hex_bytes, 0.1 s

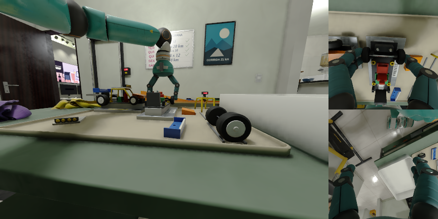R 304 -243 -58, 0 100 0, -83 0 57, 126, tips 0 -75 146, 12 74 147, -12 74 147. L -4 17 483, 0 100 0, 99 0 -17, 88, tips 0 54 146, 12 -52 147, -12 -52 147. Base. Head 34 9. Camera 935, 0 15 99, 100 0 0

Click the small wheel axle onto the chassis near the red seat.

8008008008008008000008008008008008008008008008007FF80182F8008008006AE800800800800800800800800800800800800800800
